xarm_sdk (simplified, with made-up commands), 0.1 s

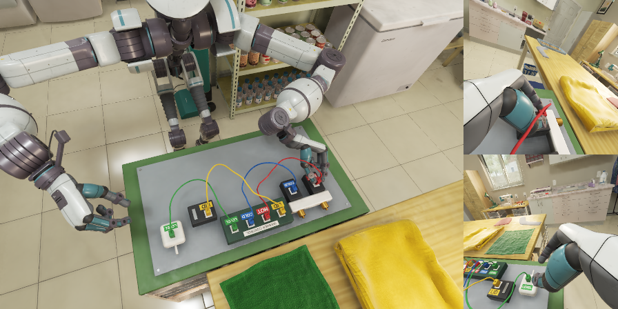R 788 -339 205, 12 66 -74, 99 -12 5, 13, tips 22 34 154, 23 82 155, 9 54 93. L 841 276 75, 82 -8 -57, -7 -100 4, 2, tips 20 -42 153, 24 -73 155, 9 -55 81. Base. Camera 1080 -190 840, -48 24 -85, 37 93 5
right.set_servo_cartesian([788.2, -339.4, 205.2, 175.8, -42.2, 86.1])
right.set_gripper_position(95)
right.move_thumb(21.7, 34.1, 153.7)
right.move_index(23.5, 81.7, 155.2)
right.move_middle(8.5, 53.9, 92.7)
left.set_servo_cartesian([840.6, 276.1, 74.9, 176.5, -55.1, -1.1])
left.set_gripper_position(13)
left.move_thumb(20.2, -41.7, 153.0)
left.move_index(24.0, -72.8, 154.6)
left.move_middle(9.0, -54.9, 80.6)
base.move(0.0, 0.0, 0.0)

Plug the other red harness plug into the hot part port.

right.set_servo_cartesian([787.9, -339.2, 205.5, 175.8, -42.2, 86.1])
right.set_gripper_position(94)
right.move_thumb(21.5, 34.1, 153.8)
right.move_index(23.4, 81.6, 155.2)
right.move_middle(8.5, 53.9, 92.8)
left.set_servo_cartesian([840.6, 276.1, 70.9, 176.5, -55.1, -1.2])
left.set_gripper_position(2)
left.move_thumb(21.3, -46.7, 151.5)
left.move_index(24.5, -68.0, 152.9)
left.move_middle(9.0, -54.9, 80.8)
base.move(0.1, 0.0, 0.0)
